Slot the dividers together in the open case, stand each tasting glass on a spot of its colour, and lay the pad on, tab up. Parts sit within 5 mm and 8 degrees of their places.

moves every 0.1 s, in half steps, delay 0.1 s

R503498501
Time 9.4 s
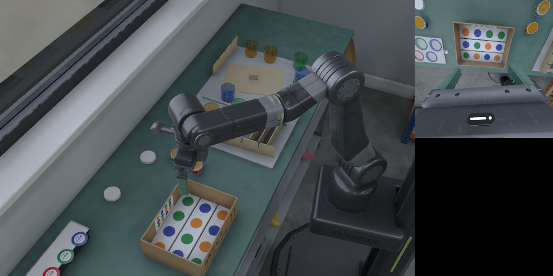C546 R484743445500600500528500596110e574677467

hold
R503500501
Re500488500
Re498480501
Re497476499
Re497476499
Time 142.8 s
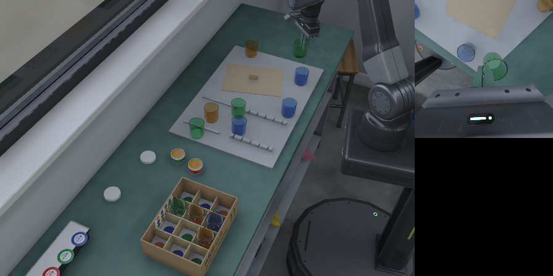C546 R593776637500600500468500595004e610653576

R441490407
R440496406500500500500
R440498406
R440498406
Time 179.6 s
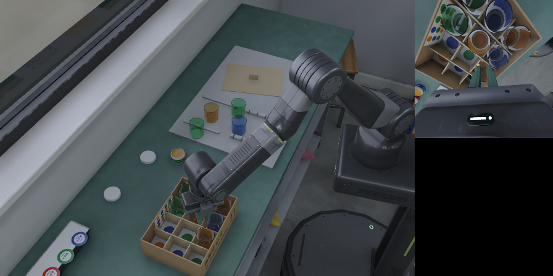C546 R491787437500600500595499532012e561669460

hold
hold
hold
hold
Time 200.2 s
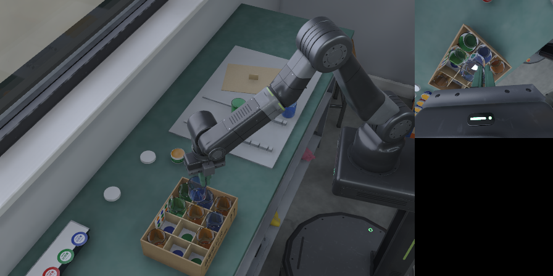C546 R492775461500600500595500532004e564658471

R462498401
R462498401
R464498407
R469502418
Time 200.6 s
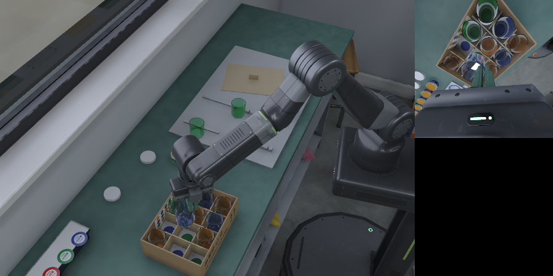C546 R483775439499600500595501532004e559667460

R479506442
R487508468
R495504487
R501500497
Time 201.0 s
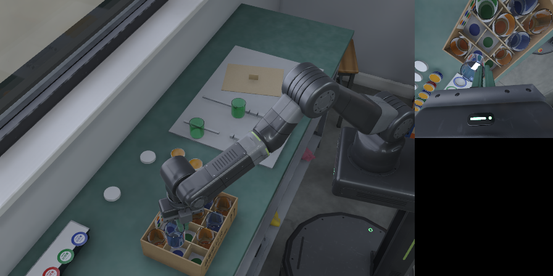C546 R477776425499600500595501532004e556675452

hold
hold
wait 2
R503498503
R504496505
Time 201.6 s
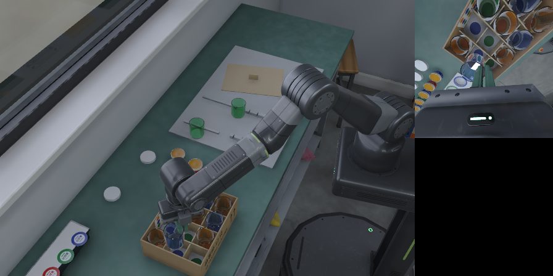C546 R477777425499600500595501532004e556675452

hold
hold
hold
R503508501
R503520501
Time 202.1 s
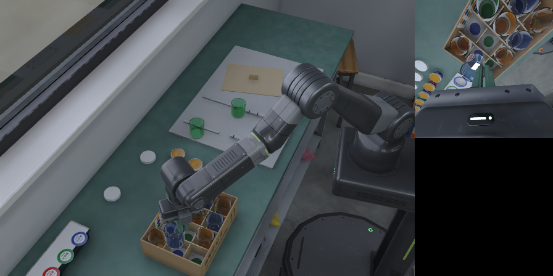C546 R477777425499600500595501532004e556675452

R503534501
R503544501
R503550501
R503552501
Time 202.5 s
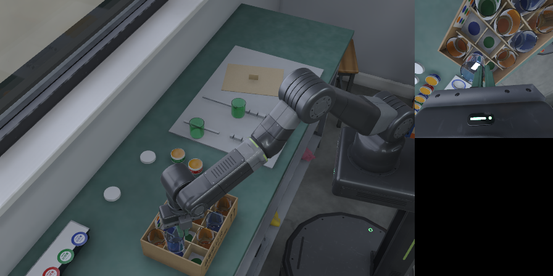C546 R477784425499600500595501532004e554678451

R501544502
R503534501
R503524501
R503516501
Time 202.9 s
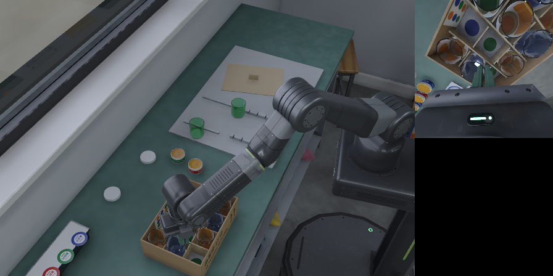C546 R477794425499600500595501532004e551683450

R501508502
hold
R503498501
hold
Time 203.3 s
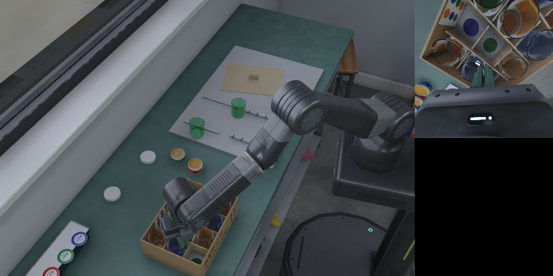C546 R477797425499600500595501532004e550684449

R503498501500500500510
R503498501498500501508
hold
hold
hold
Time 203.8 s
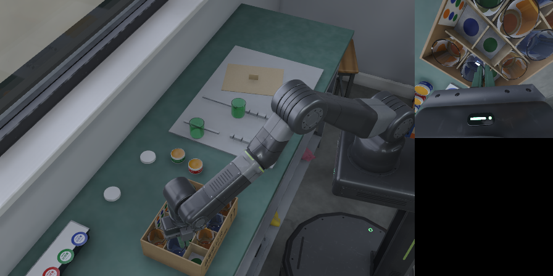C546 R477797425499600499595502532010e550684449

hold
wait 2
R503486501
R503470503
R503454507
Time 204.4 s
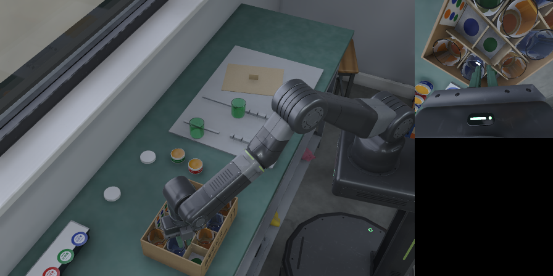C546 R477795425499600499595501532012e551684449

R502450514500496500500
R502462532502488499500
R504482552502482499500
R505494576500476500500
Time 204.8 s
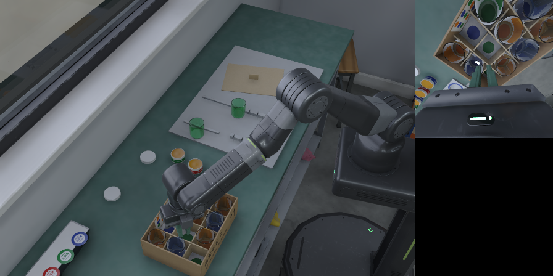C546 R478787430499600500593501538012e553678453

R507498592500470500500
R507496603500466500500
R506498605500464500500
R507498607500462500500
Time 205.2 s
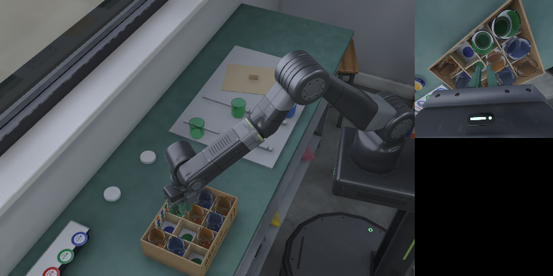C546 R479786450499600499581501558012e552673462

R507498607502462499503
R507496607503464501500
R507498607503464501500
R507498609500464500500
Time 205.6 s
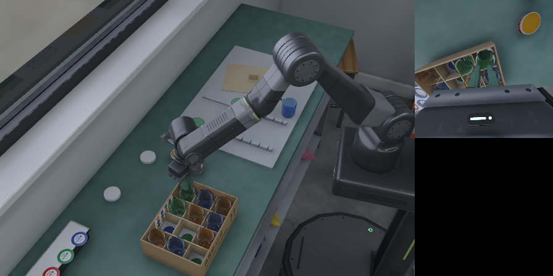C546 R480786473499600500562501578015e552669474

R507498609500462500500
R507498607502462499500
R507500607502464499500
R507500607500464500500
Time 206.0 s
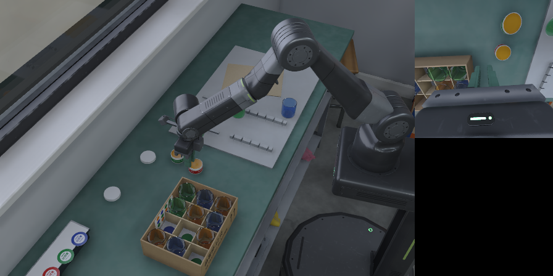C546 R481786497500600500538501593015e551667487

R507498607500462500500
R507498607502462499500
R507498607502464499500
R505498608503464501500
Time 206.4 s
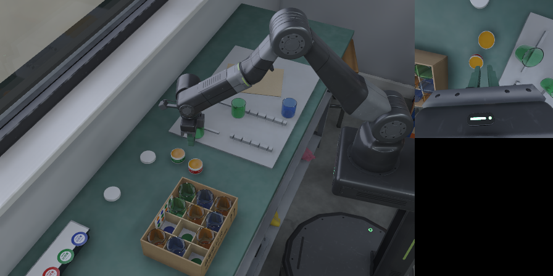C546 R482786520500600499510501599015e550667499

R505498608501464502500
R507498603500464500500
R507498598502466499503
R506502584502470499500
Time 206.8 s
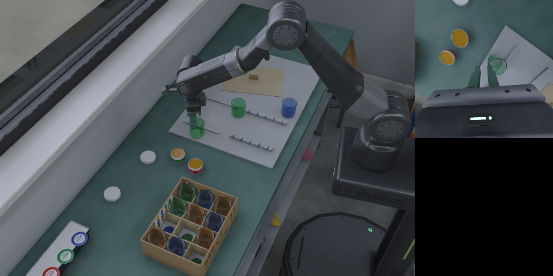C546 R483786543500600499483501599015e549669512

R503506566500476500500
R502510542500486500500
R503512523500492500500
R503508507
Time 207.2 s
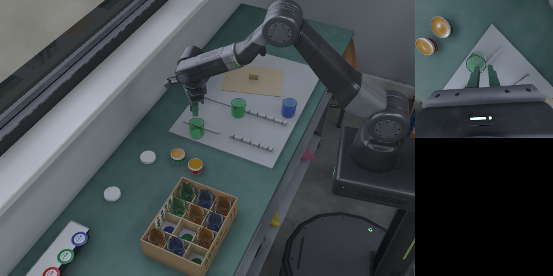C546 R484788556501600499469501595018e548673520

hold
R501498497503500501500
hold
hold
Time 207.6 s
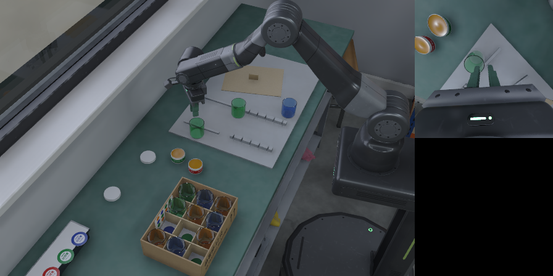C546 R484789557500600500468500595018e548674521

hold
hold
hold
R501500497
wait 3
R502506499
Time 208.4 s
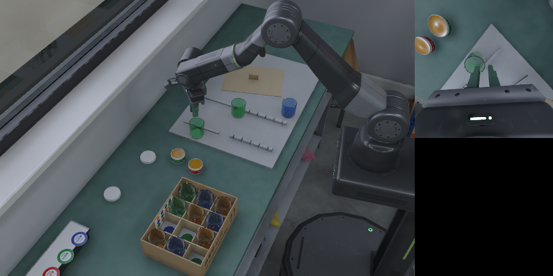C546 R484789556500600500468500595018e548674521

R502516499
R502528499
R502536499
R502532499
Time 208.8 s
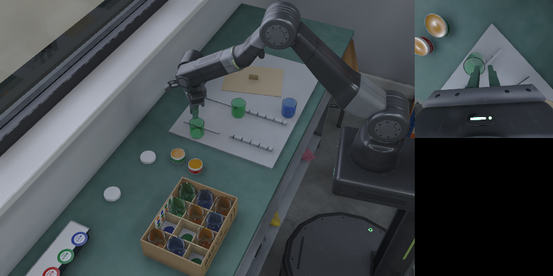C546 R484793556500600500468500595018e546676521

R502522499
hold
hold
R502498499
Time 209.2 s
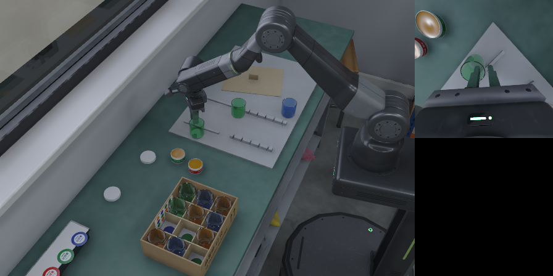C546 R484798556500600500468500595018e544678522

R502498499500500500482
hold
hold
hold
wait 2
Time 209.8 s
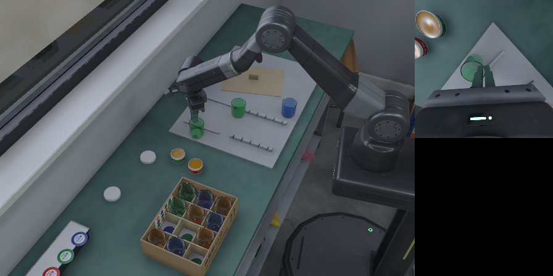C546 R484798556500600500468500595004e544678522

hold
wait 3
R503488501
R502470499
R501444497
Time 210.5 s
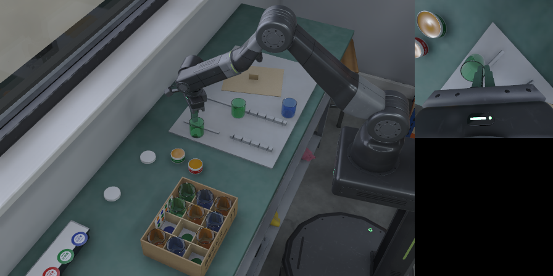C546 R484796556500600500468500595004e545678522

R501422493
R504414477
R504420455
R503442428
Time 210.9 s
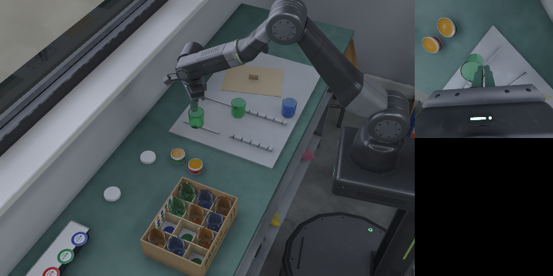C546 R484780553500600500468500595004e550670519

R500468405
R500486394
R502496393498500501500
R504498393
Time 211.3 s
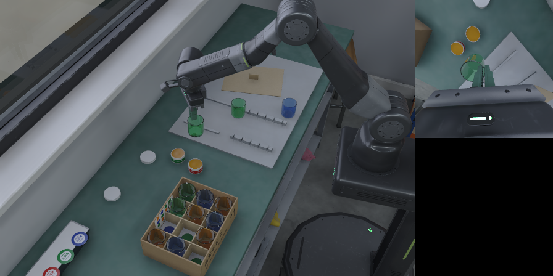C546 R484774533500600501468500595004e555663508

R504498393
R502498393
R502498393497500499500
R502498393
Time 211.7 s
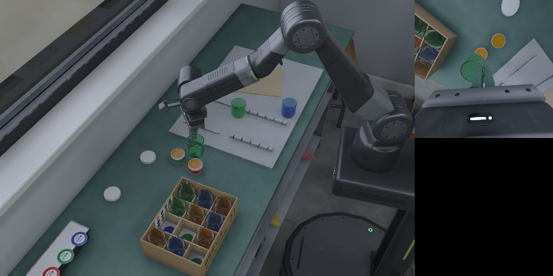C546 R484774509500600500468500595004e556660496

R505498395
R505498395
R503498395
R502498393
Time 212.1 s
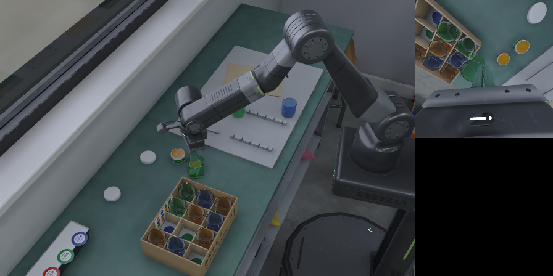C546 R484774486500600500468501595004e558660485

R503498395
R505498395
R505498395
R503498395
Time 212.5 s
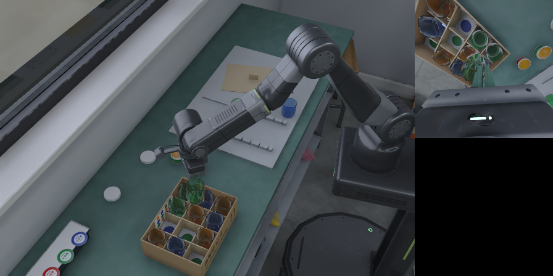C546 R484774462500600500468501595004e559662473

R503498395
R503498395
R504498397
R504500403
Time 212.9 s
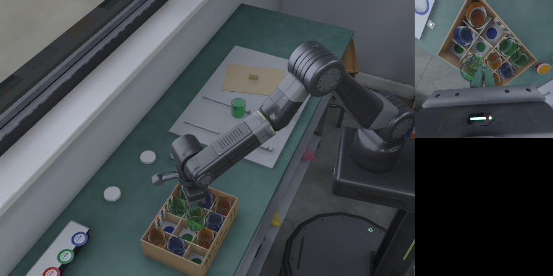C546 R484775439501600500468500595004e559666461

R502502415
R502506441
R502508469
R504504488
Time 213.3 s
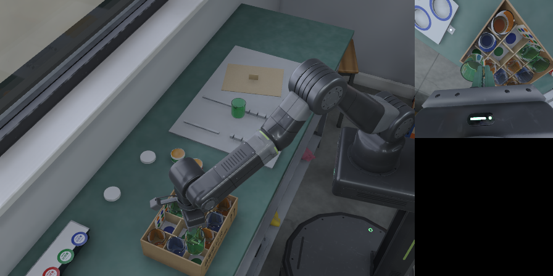C546 R484776423501600500468501595004e559671452

R503500497498500501500
hold
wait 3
R501496504
R502496506
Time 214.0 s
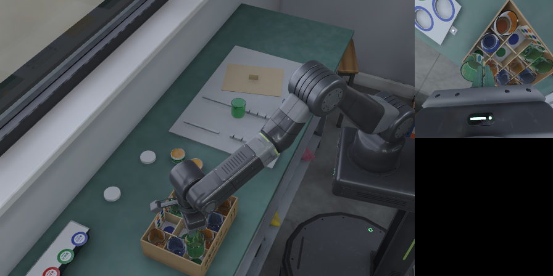C546 R484777422500600499468501595004e559672451

hold
hold
hold
R502508499
R502518499
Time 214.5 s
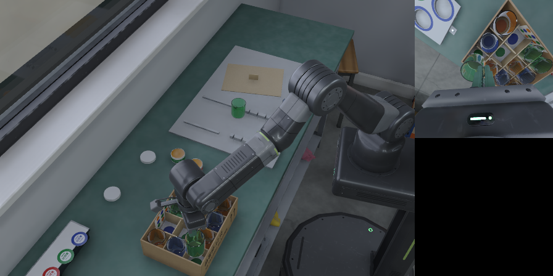C546 R484776422500600499468501595004e559671451

R502534499
R503546501
R503552501
R503550501
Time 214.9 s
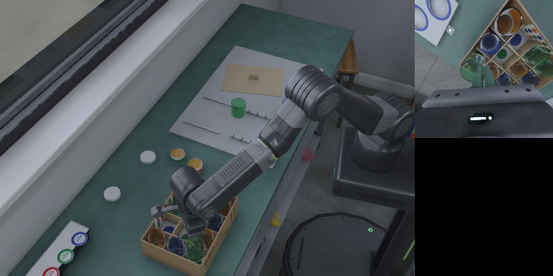C546 R484784422500600499468501595004e557675450

R503542501
R503534503
R501524502
R501516502
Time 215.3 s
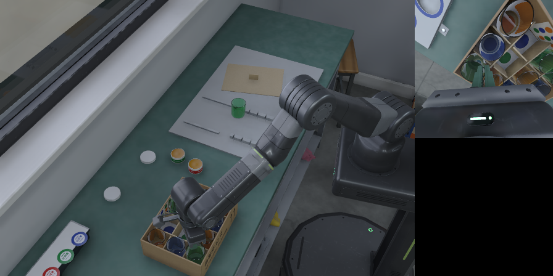C546 R484794422500600499468501595004e554680448

R503508501
hold
hold
hold
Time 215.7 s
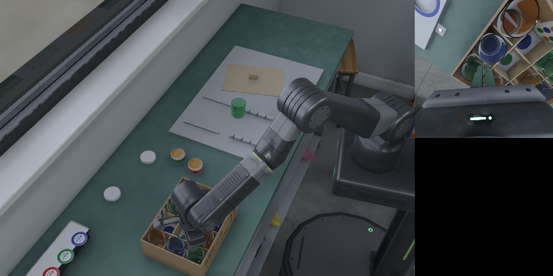C546 R484796422500600499468501595004e553681448

R503498501500500500510
R503498501500500500508
hold
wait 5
R501486502
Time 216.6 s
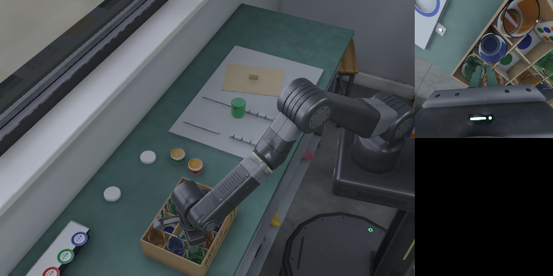C546 R484797422500600499468501595012e553681448

R503470501
R505454507
R513450516
R525462542
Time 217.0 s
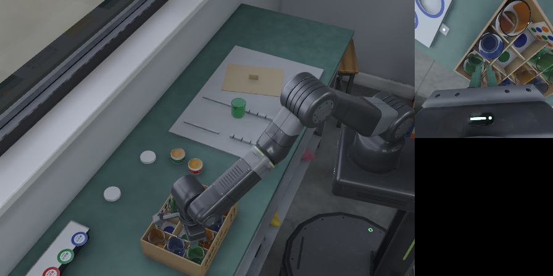C546 R484790423500600499468501595012e555678449

R540482562
R549494579
R555498588
R559498593
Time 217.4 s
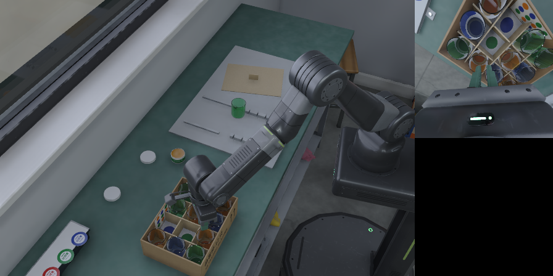C546 R493786437500600499468501595012e560668456

R559498593
R558498591
R556498592
R557498593
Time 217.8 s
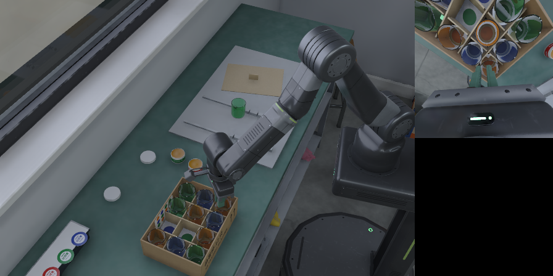C546 R505786457500600498468501595012e565659466

R559498593502500499503
R558498591
R556498592
R557498593
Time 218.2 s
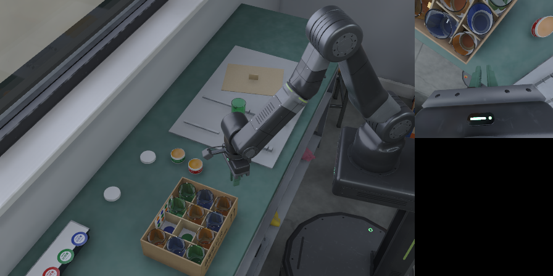C546 R518786476500600499468501595012e570652476

R559498593
R558498591
R556500592
R556500592
